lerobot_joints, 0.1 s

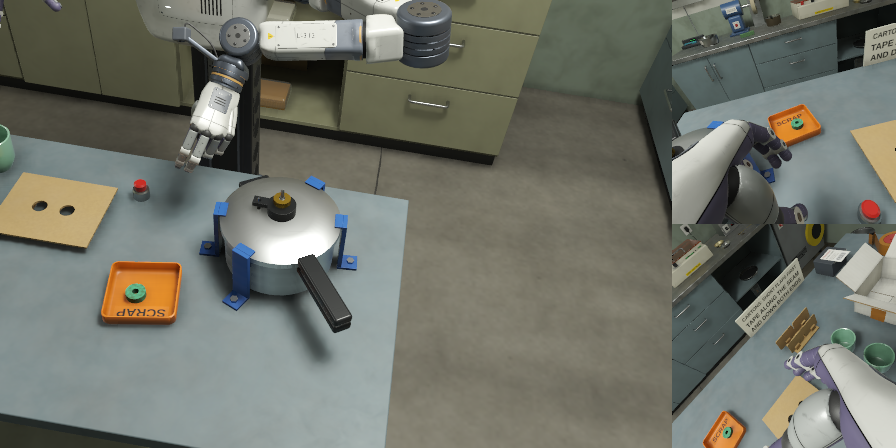R joints 108 57 -67 132 -105 99 -26, 483 -176 1155, 57 59 -58, 49 -80 -33, 96, tips 15 -12 123, 21 106 124, 4 106 125, -13 107 122, -28 104 102. L joints 102 49 -102 134 44 -69 114, 494 86 940, 17 -38 -91, -98 -18 -11, 48, tips 16 -15 124, 23 -78 125, 6 -78 125, -9 -40 66, -21 -39 59. Torso joints 599. Camera 1412 413 1777, -69 -3 -72, -14 99 9
{"right_j1.pos": 107.7, "right_j2.pos": 57.0, "right_j3.pos": -66.5, "right_j4.pos": 131.5, "right_j5.pos": -104.6, "right_j6.pos": 99.1, "right_j7.pos": -25.6, "right_grip.pos": 100, "right_thumb_x.pos": 14.9, "right_thumb_y.pos": -12.0, "right_thumb_z.pos": 123.1, "right_index_x.pos": 21.1, "right_index_y.pos": 105.6, "right_index_z.pos": 124.2, "right_middle_x.pos": 3.9, "right_middle_y.pos": 106.3, "right_middle_z.pos": 125.3, "right_ring_x.pos": -12.5, "right_ring_y.pos": 106.7, "right_ring_z.pos": 121.6, "right_little_x.pos": -28.1, "right_little_y.pos": 104.4, "right_little_z.pos": 102.2, "left_j1.pos": 101.5, "left_j2.pos": 48.8, "left_j3.pos": -102.4, "left_j4.pos": 133.9, "left_j5.pos": 44.3, "left_j6.pos": -69.1, "left_j7.pos": 114.3, "left_grip.pos": 50, "left_thumb_x.pos": 15.5, "left_thumb_y.pos": -15.1, "left_thumb_z.pos": 124.1, "left_index_x.pos": 23.4, "left_index_y.pos": -78.5, "left_index_z.pos": 125.1, "left_middle_x.pos": 6.0, "left_middle_y.pos": -78.4, "left_middle_z.pos": 125.0, "left_ring_x.pos": -9.5, "left_ring_y.pos": -39.9, "left_ring_z.pos": 65.7, "left_little_x.pos": -21.4, "left_little_y.pos": -39.4, "left_little_z.pos": 59.5, "t1.pos": 599.1}

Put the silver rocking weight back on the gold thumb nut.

{"right_j1.pos": 107.8, "right_j2.pos": 57.0, "right_j3.pos": -66.5, "right_j4.pos": 131.5, "right_j5.pos": -104.6, "right_j6.pos": 99.1, "right_j7.pos": -25.6, "right_grip.pos": 100, "right_thumb_x.pos": 14.9, "right_thumb_y.pos": -12.0, "right_thumb_z.pos": 123.1, "right_index_x.pos": 21.1, "right_index_y.pos": 105.6, "right_index_z.pos": 124.2, "right_middle_x.pos": 3.9, "right_middle_y.pos": 106.3, "right_middle_z.pos": 125.3, "right_ring_x.pos": -12.6, "right_ring_y.pos": 106.7, "right_ring_z.pos": 121.6, "right_little_x.pos": -28.1, "right_little_y.pos": 104.4, "right_little_z.pos": 102.2, "left_j1.pos": 96.9, "left_j2.pos": 40.5, "left_j3.pos": -101.6, "left_j4.pos": 135.1, "left_j5.pos": 39.1, "left_j6.pos": -80.7, "left_j7.pos": 130.7, "left_grip.pos": 50, "left_thumb_x.pos": 15.4, "left_thumb_y.pos": -15.4, "left_thumb_z.pos": 124.2, "left_index_x.pos": 23.4, "left_index_y.pos": -78.0, "left_index_z.pos": 125.1, "left_middle_x.pos": 6.0, "left_middle_y.pos": -77.9, "left_middle_z.pos": 125.0, "left_ring_x.pos": -9.4, "left_ring_y.pos": -39.9, "left_ring_z.pos": 65.8, "left_little_x.pos": -21.3, "left_little_y.pos": -39.5, "left_little_z.pos": 59.5, "t1.pos": 599.0}
